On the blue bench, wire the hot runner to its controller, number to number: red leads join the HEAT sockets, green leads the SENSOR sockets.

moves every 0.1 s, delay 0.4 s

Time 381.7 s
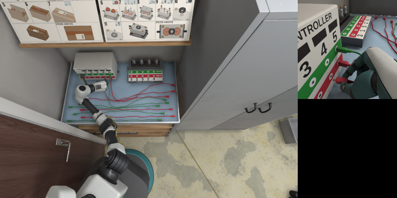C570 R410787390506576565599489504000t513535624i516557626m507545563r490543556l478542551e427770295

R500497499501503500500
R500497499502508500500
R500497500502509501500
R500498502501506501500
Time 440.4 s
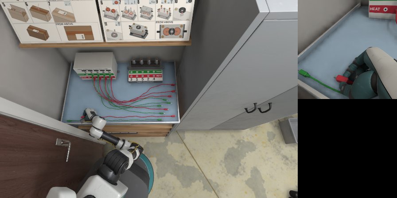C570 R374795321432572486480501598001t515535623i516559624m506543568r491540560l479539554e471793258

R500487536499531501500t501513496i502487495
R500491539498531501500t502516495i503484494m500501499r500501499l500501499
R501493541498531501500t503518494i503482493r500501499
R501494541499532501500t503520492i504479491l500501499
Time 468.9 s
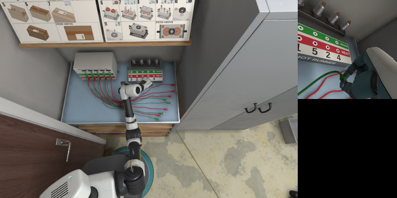C570 R490770373517598507550485585000t515538624i516558625m507544567r490540559l479540554e470771281

R470502537514511523500
R471507536514511523500
R474512531514510522500m500501499r499501499
R479517524513510520500
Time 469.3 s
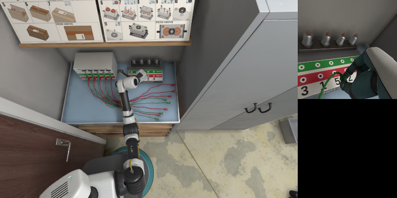C570 R477768391488596525567489574000t515538624i516558625m507544564r490541558l479541552e467763289

R486518515509507515500
R493514507505504508500
R497508501
hold
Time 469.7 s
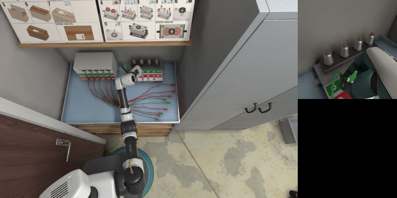C570 R465771406465582545578499562000t515538624i516558625m507545563r490542557l478542551e464758291

hold
hold
hold
R499504499500500504500
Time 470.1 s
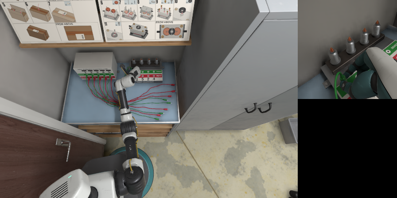C570 R462776409459575552581504558000t515538624i516558625m507545563r490542556l478542551e463758291

R499510500500500507500
R500511499500500506500
R500507499
R499505498
R499505498
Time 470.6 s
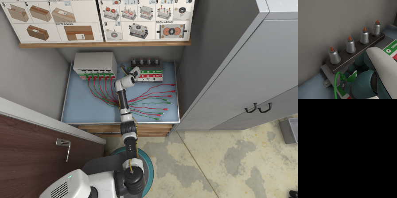C570 R462777409458574552581505558000t515538624i516558625m507545562r490542556l478542551e463759291

hold
hold
hold
hold
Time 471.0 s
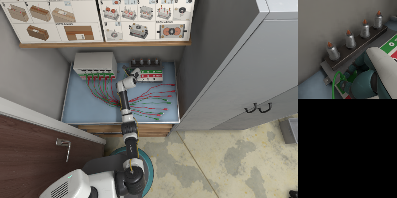C570 R462781410454571553581510558000t515538624i516558625m507545562r490542556l478542551e464760290

R499502498
R499504498
R499506498
R498508498
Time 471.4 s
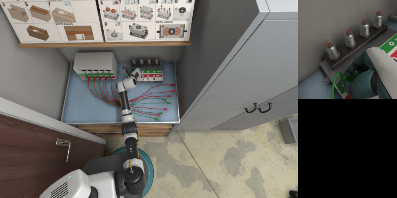C570 R462782410454571553581509558000t515538624i516558625m507545562r490542556l478542551e464760290

R498508498
R498509498
R499511498
R499513498
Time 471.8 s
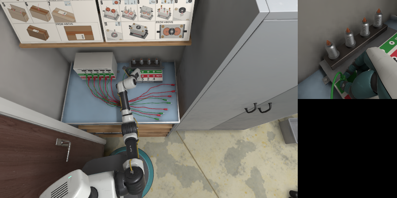C570 R462783410454571553581509558000t515538624i516558625m507545562r490542556l478542551e465760290

R498514498
R498514498
hold
hold
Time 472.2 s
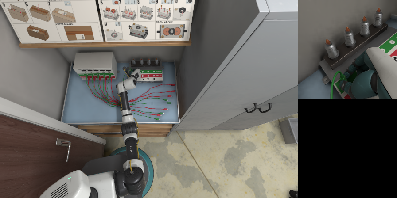C570 R462784410454571553581509558000t516538624i516558625m507545562r490542556l478542551e465760290

R499504499499500500500t502524489i505475488r500501499
R499497499500500500500t500509497i501491497r500501500
R499495499t500499500i500501500r500499500
R499493498500500499500t501497500i500503500r500499500
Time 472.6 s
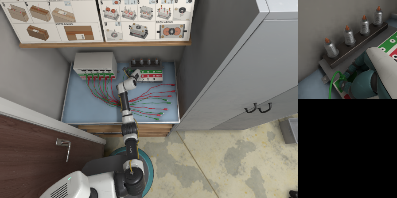C570 R462785410454570554581508558000t516538624i516557625m507545562r490542556l478542551e465761290

R502490497499498494500t501496500i500505500
R508486496497496488500t500493500i499507500m500499505r500499504l500499503
R519483491495494480500i499504500m500498507
R530482485493492474500t499497500m500499504r500499507l501498506
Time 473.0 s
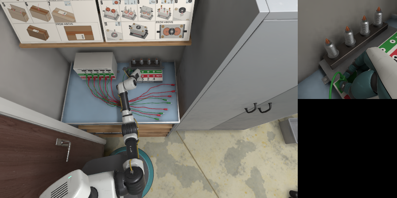C570 R462784410454570554581509558001t515536624i516558625m507545562r490542556l478542551e465761289

R540485479491491472500m500498504l500499503
R545489475490491473500m499499504r500500504
R548493472489491475500r500500502l500500502
R548496470489491476500r500500502
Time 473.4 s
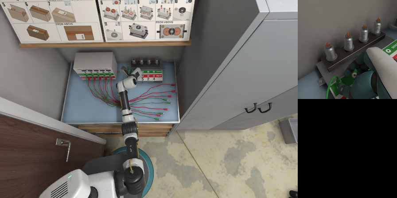C570 R466780408463579549578499562010t516530624i515565625m507544567r490541559l478541553e465760290

R548498469489492478500m500500502
R548500469489493478500m500501502r500500501l501500502
R547501469489493479500
R547502468488493479500
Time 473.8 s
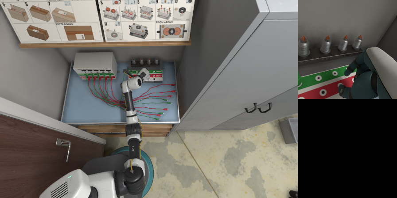C570 R485777398490594534566480573010t515529624i515565625m506542571r490540564l478540556e472764288

R547503467487492479500m500501501
R545504467485492478500
R542505467483492477500
R536506469482492476500
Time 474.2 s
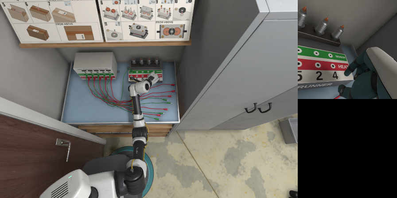C570 R506777386517597520550475583010t515529624i515565625m506543573r490540566l479539559e482770283

R527506473481492476500
R517506478481493477500
R506504486484494482500
R499502493489496488500
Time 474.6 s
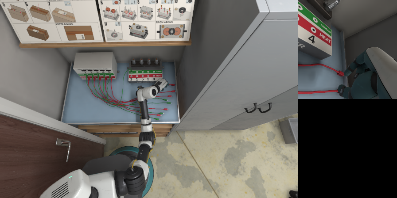C570 R525779372544590504533480592011t515529624i515565625m506544574r490540566l479539559e494775276

R497500497
hold
R500498499500500500500
hold
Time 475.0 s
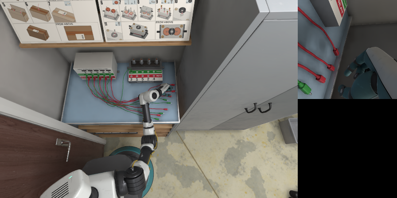C570 R535781362569571489520496598011t515529624i515565625m506544574r490540566l479539559e495778272

R499498499
R499504499
R499514499500501500500
R500525498
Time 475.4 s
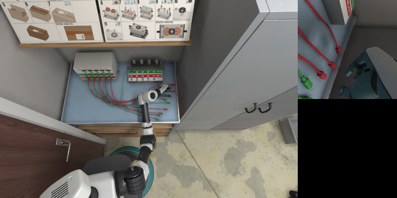C570 R534782362573567487518500598011t515529624i515565625m506544574r490540566l479539559e494778272

R500531498
R500527498
R500517499
R499508499
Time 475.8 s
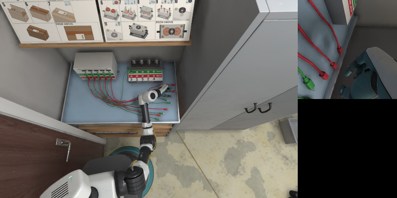C570 R534784362573567486519500598011t515529624i515565625m506544574r490540566l479539559e494779272

hold
hold
hold
Rt501504500i501495500
